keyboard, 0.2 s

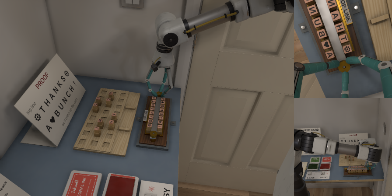R 84 637 798, 0 100 0, -55 1 83, 19, tips 0 -14 199, 18 3 199, -10 11 198. Base. Camera 691, 3 64 77, 100 -5 0

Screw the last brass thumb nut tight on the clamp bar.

> x15 index -2 1 -1 middle -2 -2 1
